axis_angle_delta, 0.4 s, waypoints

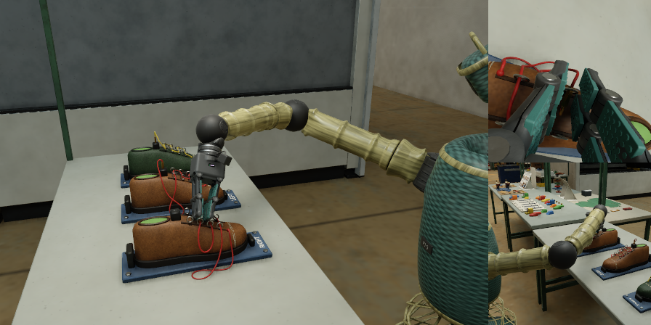R 816 47 954, 12 68 -72, 92 20 35, 16. Camera 767 969 1426, -6 -94 -35, -100 7 -1

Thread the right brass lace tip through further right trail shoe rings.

position: 0.2 0.1 -0.3
